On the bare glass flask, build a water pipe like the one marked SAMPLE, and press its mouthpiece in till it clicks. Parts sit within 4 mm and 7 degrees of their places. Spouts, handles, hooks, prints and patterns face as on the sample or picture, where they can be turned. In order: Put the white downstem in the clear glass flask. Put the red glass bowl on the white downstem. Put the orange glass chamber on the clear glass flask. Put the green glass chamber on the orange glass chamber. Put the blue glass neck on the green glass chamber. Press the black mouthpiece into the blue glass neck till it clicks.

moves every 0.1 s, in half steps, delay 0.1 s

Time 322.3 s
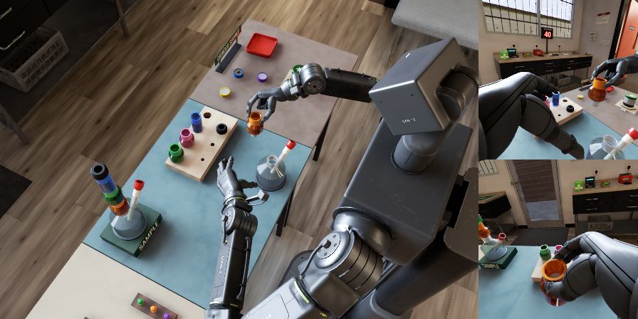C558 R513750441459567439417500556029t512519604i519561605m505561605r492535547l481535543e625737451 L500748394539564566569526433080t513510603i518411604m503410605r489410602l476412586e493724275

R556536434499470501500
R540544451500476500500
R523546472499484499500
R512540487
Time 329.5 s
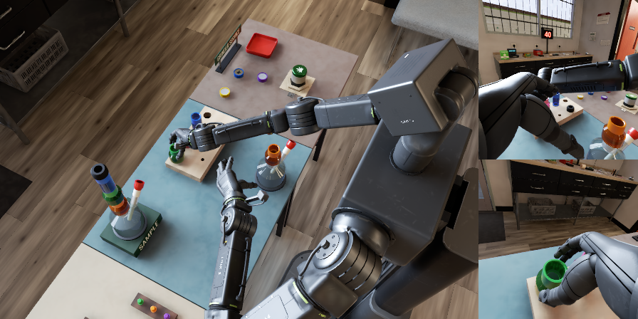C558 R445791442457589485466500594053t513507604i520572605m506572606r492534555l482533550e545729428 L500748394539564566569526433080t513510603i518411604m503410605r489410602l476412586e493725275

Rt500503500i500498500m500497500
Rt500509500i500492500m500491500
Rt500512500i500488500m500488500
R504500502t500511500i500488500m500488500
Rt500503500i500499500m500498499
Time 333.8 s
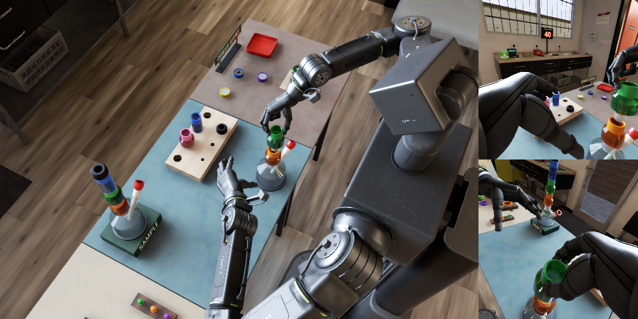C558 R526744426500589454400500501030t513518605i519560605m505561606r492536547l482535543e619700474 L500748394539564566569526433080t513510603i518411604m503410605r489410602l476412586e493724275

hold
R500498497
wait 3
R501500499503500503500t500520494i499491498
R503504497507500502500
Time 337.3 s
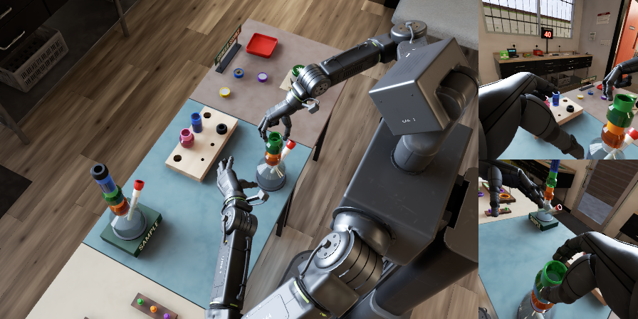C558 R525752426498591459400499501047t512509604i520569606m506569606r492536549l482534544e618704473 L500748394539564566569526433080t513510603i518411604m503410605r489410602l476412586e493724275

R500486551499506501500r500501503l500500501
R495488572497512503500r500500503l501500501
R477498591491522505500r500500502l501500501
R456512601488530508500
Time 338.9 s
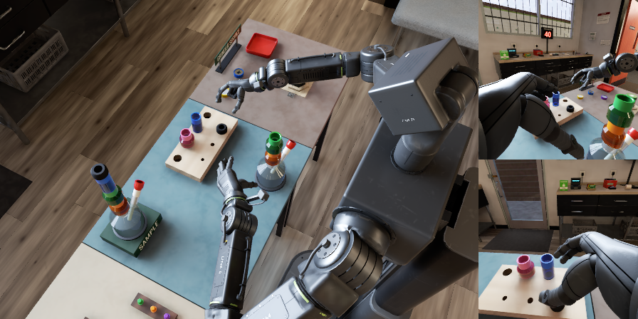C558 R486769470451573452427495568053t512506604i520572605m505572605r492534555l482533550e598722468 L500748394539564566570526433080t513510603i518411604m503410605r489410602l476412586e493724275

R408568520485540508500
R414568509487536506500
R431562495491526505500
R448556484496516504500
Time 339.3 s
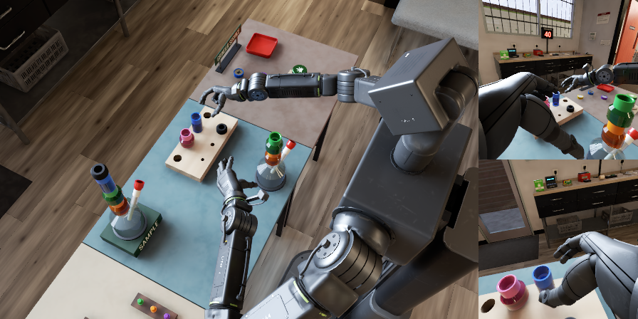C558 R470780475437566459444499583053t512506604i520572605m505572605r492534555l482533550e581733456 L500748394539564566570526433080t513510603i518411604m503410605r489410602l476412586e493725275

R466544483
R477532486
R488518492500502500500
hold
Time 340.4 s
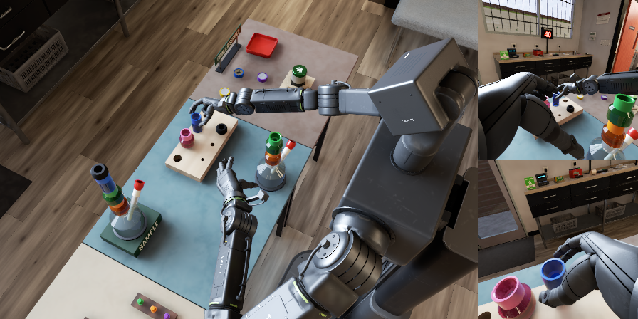C558 R461790473433564462451500587053t512506604i520572605m505572605r492534555l482533550e569735448 L500748394539564566569526433080t513510603i518411604m503410605r489410602l476412586e493724275

hold
hold
hold
Rt500506500i500495500m500494500
Rt500512500i500489500m500489500
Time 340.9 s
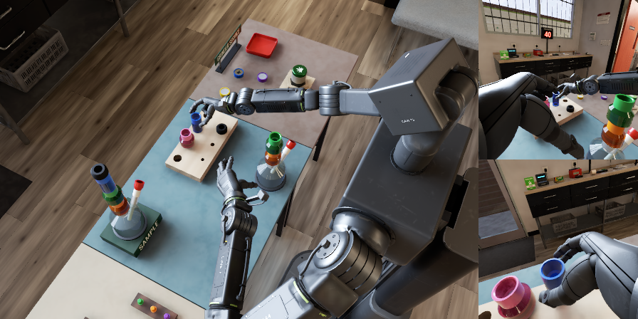C558 R462789473433564462451500587053t512506604i520572605m505572605r492534555l482533550e570736448 L500748394539564566569526433080t513510603i518411604m503410605r489410602l476412586e493724275

Rt500512500i500488500m500488500
Rt500511500m500494500
Rt500498500i500494500m500497500
Rt501508499i499495499m500495498r500500499l500500499
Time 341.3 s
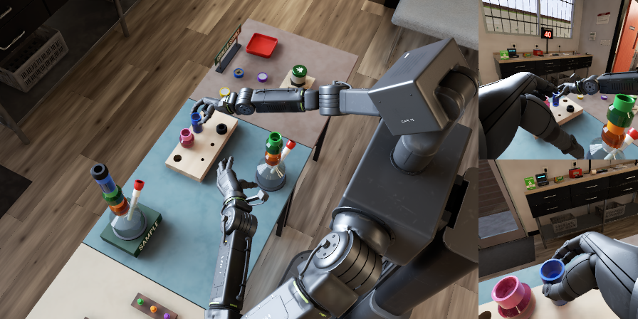C558 R462789473433564462451500587033t512516605i520561606m505562606r492534555l482533550e570736448 L500748394539564566569526433080t513510603i518411604m503410605r489410602l476412586e493724275

Rt502519495i499491497m500490496r500500498l500500498
Rt503530491i498488496m500487495r500500497l501500498
R503492497t503528491l501500498
R503482497t503529491i498486497m500486496r500500498l501501498
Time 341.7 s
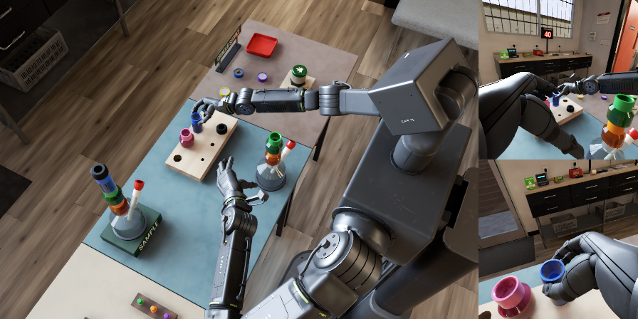C558 R462789473433564462451500587030t513517604i520559605m505560605r492534554l482533548e570736448 L500748394539564566569526433080t513510603i518411604m503410605r489410602l476412586e493725275

R503462497r500500498l500500498
R503442500t502528491i499485496m499486495r500500498l500500498
R510422493500496500500
R527406482501488501500r500500498l500500498
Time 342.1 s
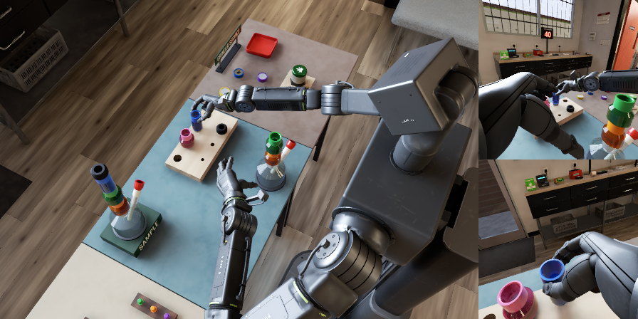C558 R462785473433564462451500587030t512517604i520559605m506560605r492534551l482533546e572736449 L500748394539564566569526433080t513510603i518411604m503410605r489410602l476412586e493724275

R544398468501478501500e569472559
R557394459500470500500
R566396451500464500500i498487496r500501498l500501499
R570398446497460500500
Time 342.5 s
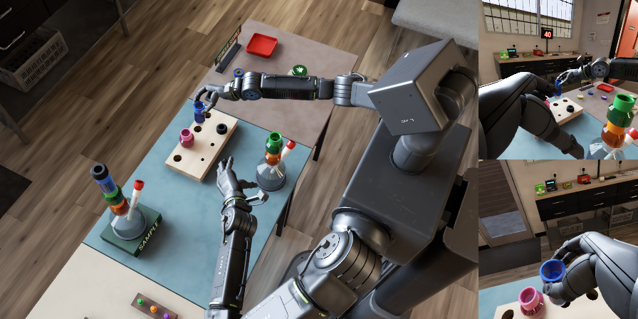C558 R467768469437565457443499582030t512517604i521559605m505560605r492533549l482533544e583733457 L500748394539564566569526433080t513510603i518411604m503410605r489410602l476412586e493725275

R571400444499458501500
R573402443497458500500
R575404443500456500500t503529490r499501499l500501499
R577408442500456500500
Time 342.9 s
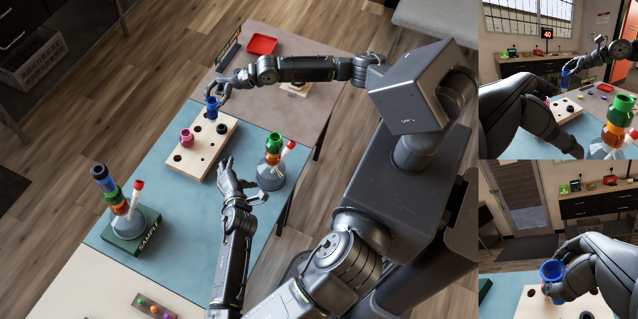C558 R479751460448564443426499567030t512517604i520559605m505560605r492534548l482534543e595723467 L500748394539564566569526433080t513510603i518411604m503410605r489410602l476412586e493725275

R578410441500456500500
R580412439497456500500
R581416438497456500500
R584422435497456500500
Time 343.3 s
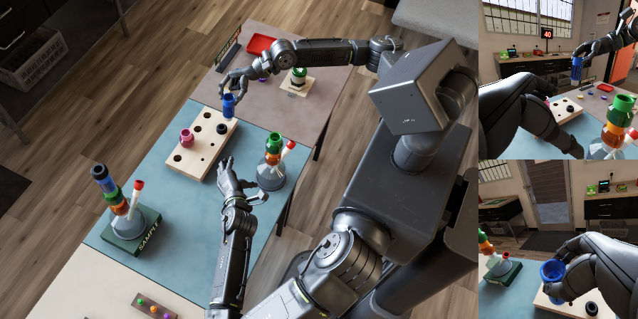C558 R493736450464565433412499547030t512517604i520559605m505560605r491535547l482535543e605713472 L500748394539564566569526433080t513510603i518411604m503410605r489410602l476412586e493725275

R589428434500458500500
R592436431500458500500
R593448430499462501500
R592464431497464500500t503528491i498486496r500501500
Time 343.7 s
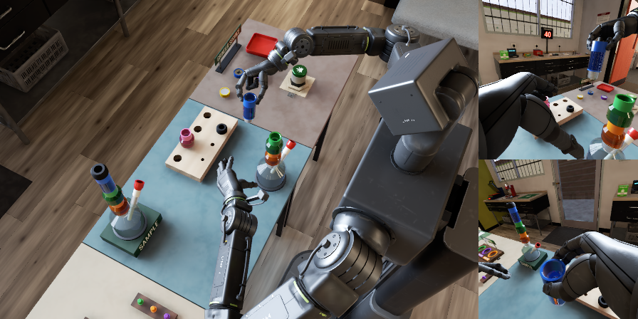C558 R506725440479565427404500527030t512517604i520559605m505560605r491535547l482535543e613706474 L500748394539564566569526433080t513510603i518411604m503410605r489410602l476412586e493725275

R581488441497470500500
R563512454499476499500
R541530468497482500500
R522536483t503527491
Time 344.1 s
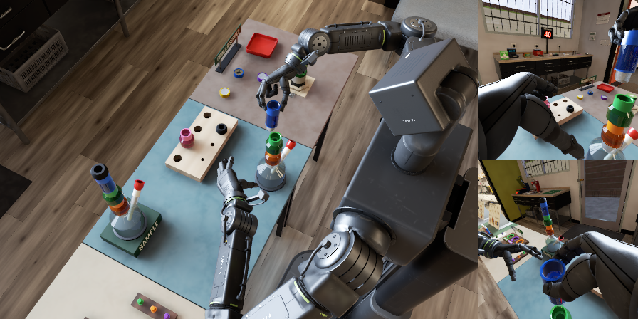C558 R523721428495565424400500506030t512517604i520559605m505560605r491536547l482535543e622701473 L500748394539564566569526433080t513510603i518411604m503410605r489410602l476412586e493725275

R509530492500494500500
R503518497
hold
hold
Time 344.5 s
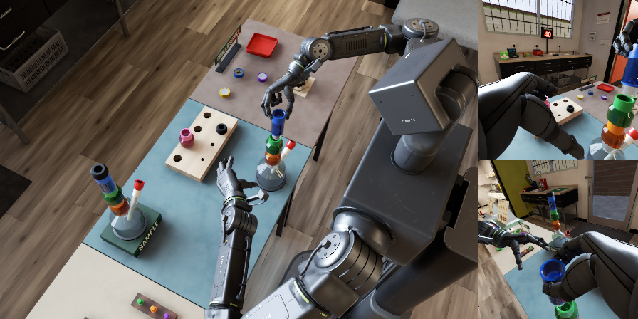C558 R525726426499564423400500501030t513517604i520559605m505560605r491536547l482535543e623702473 L500748394539564566569526433080t513510603i518411604m503410605r489410602l476412586e493725275

hold
hold
R500502500506500500500
R499506501508500500500
R500508500510500499500
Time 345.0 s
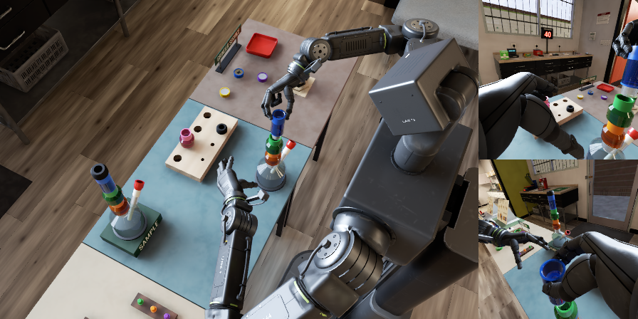C558 R525726426499565424400500501030t513517604i520559605m505560605r491536547l482535543e623702473 L500748394539564566569526433080t513510603i518411604m503410605r489410602l476412586e493725275

R500510500508500500500
R501512499
R501512499
R501512499
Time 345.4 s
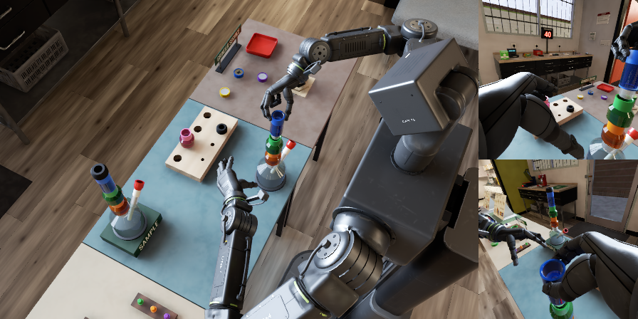C558 R525728427499569427400500501030t513517604i520559605m505560605r491536547l482535543e622702473 L500748394539564566569526433080t513510603i518411604m503410605r489410602l476412586e493725275

R501512499
R500512497
R500512497t501527491i498487497m500487496
R502512496
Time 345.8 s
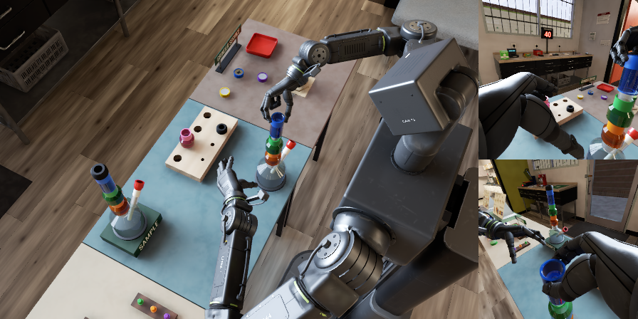C558 R525731427499569427400500501030t513517604i520559605m505560605r491536547l482535543e622703472 L500748394539564566569526433080t513510603i518411604m503410605r489410602l476412586e493725275

R503514497
R501514499
R501512499t502525492
Rm500487496
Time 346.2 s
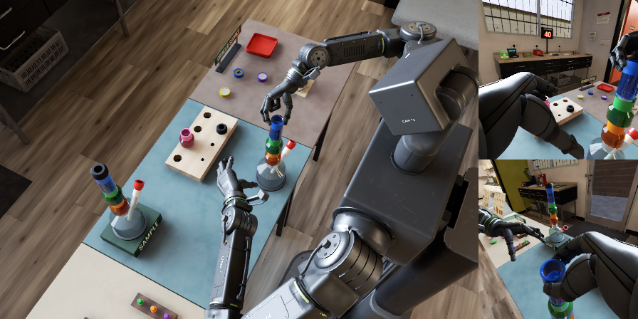C558 R525733427499569428400500501030t512517604i520560605m505560606r491536547l482535543e622704472 L500748394539564566569526433080t513510603i518411604m503410605r489410602l476412586e493725275

Rt502524493i498487497
R501500499m500488496
Rt502523493i499488497
hold
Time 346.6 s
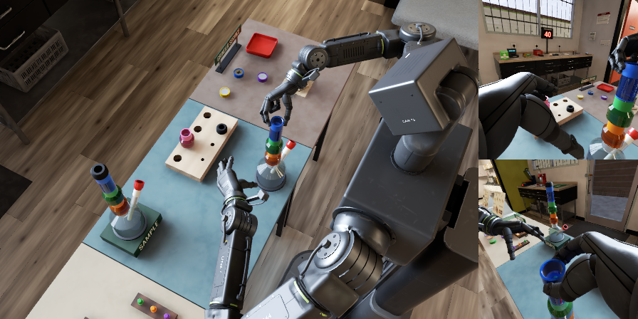C558 R525734427499569428400500501030t512517604i520560606m506560606r491536547l482535543e622704472 L500748394539564566569526433080t513510603i518411604m503410605r489410602l476412586e493725275

Rt502522494
Rt502523494
Rt501512498i499494499m500494498
R501500499t500501500i499500500m500500501
Rt500499500i500501500m500501500
Rt500499500i500502500m500502500
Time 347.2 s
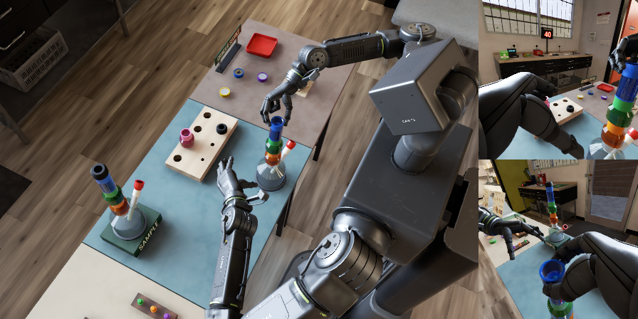C558 R525734427499569428400500501032t512516605i520560606m506560606r491536547l482535543e622704472 L500748394539564566569526433080t513510603i518411604m503410605r489410602l476412586e493725275

Rt500499500i500502500m500502500
Rt500498500i500503500m500503500
R503496497t500493499i500508499m500507499r500499503l500499503
R503490497t500491500i500511500m500510499l500499502
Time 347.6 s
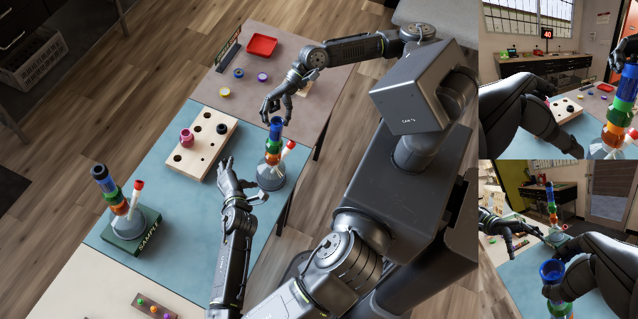C558 R525734427499569428400500501038t512514605i520563606m506564606r491536547l482535543e622704472 L500748394539564566569526433080t513510603i518411604m503410605r489410602l476412586e493725275

R503486506r500498504l501498505e500488503
R502484520r500499504l500499502
R499486541501502499500t501499500i500501500r500500503l501498503
R497490562503506497500r500501503l501499502
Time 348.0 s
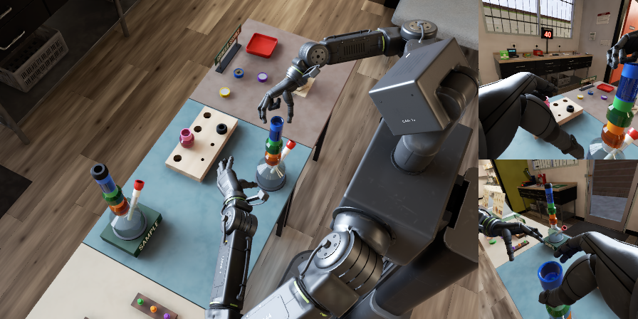C558 R525733428499569428400500501055t512505605i520573606m506573605r491534551l482533547e622702472 L500748394539564566569526433080t513510603i518411604m503410605r489410602l476412586e493724275

R487508579507512496500r500500502l501499502
R472538589513518496500r500500502
R457566587517524495500l500500501
R446586581519530494500r500500501
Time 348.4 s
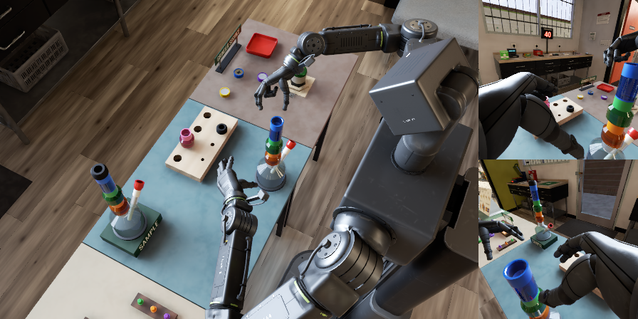C558 R522735443495572431400501508055t513506604i520573606m506573605r492534555l482532549e622702473 L500748394539564566569526433080t513510603i518411604m503410605r489410602l476412586e493724275

R438598572520534493500
R433602563522534491500
R430604557523536493500
R429604553523536493500
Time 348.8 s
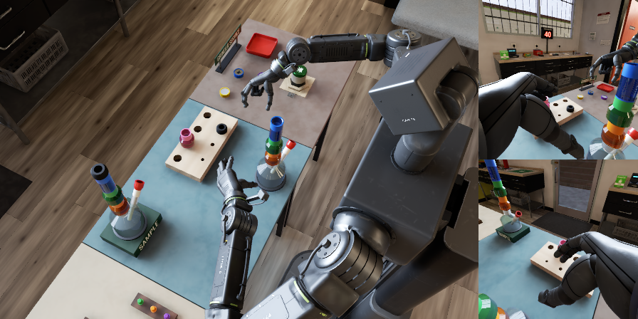C558 R511752456487580441404504527055t513506604i520573606m506573605r492534555l482532550e615710472 L500748394539564566569526433080t513510603i518411604m503410605r489410602l476412586e493724275

R429604550523536493500
R427604547523536493500
R425608543523534493500
R426610540523534493500
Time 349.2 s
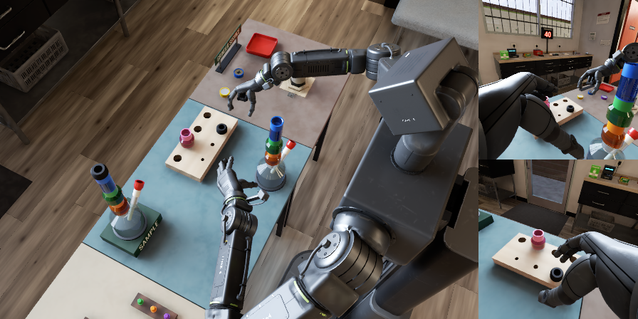C558 R498770465480587454412504546055t513506604i520573606m506573605r492534555l482532550e604719469 L500748394539564566570526433080t513510603i518411604m503410605r489410602l476412586e493724275

R430608533522530494500
R439604525520528495500
R455596513516522497500e427540455
R472584501511514498500e443532460
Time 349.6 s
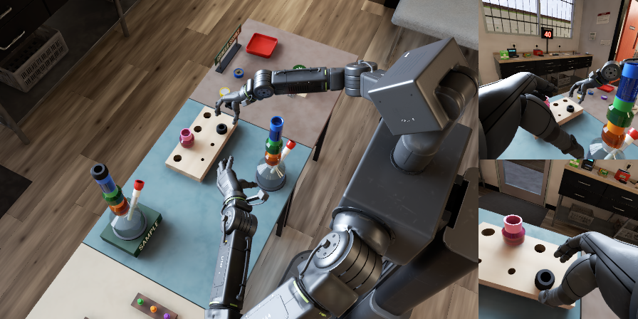C558 R486789472477592468421502561055t513506604i520573606m506573605r492534555l482532550e589729462 L500748394539564566570526433080t513510603i518411604m503410605r489410602l476412586e493724275

R483568493507508499500
R491550492
R496532493
hold
